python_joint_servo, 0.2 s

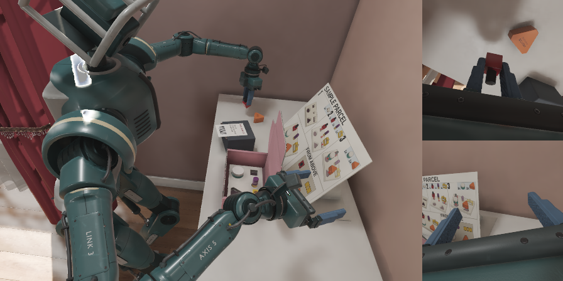R joints 40 70 -41 122 25 -30 -127, 556 -250 268, 92 34 -17, 35 -94 0, 110. L joints 74 62 -77 74 91 -88 -147, 495 430 79, -5 -13 -99, 39 -92 10, 25. Torso joints 368. Base. Camera 272 -660 764, 5 76 -65, 100 -2 5
right.servo_j([0.705, 1.222, -0.721, 2.132, 0.429, -0.527, -2.217])
right.gripper.move(0.110)
left.servo_j([1.295, 1.086, -1.343, 1.285, 1.593, -1.540, -2.564])
left.gripper.move(0.025)
torso.move(0.368)
base.move(0.000, 0.000, 0.000)

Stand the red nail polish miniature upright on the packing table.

right.servo_j([0.707, 1.222, -0.721, 2.133, 0.431, -0.527, -2.219])
left.servo_j([1.320, 1.023, -1.374, 1.185, 1.666, -1.679, -2.544])
left.gripper.move(0.015)
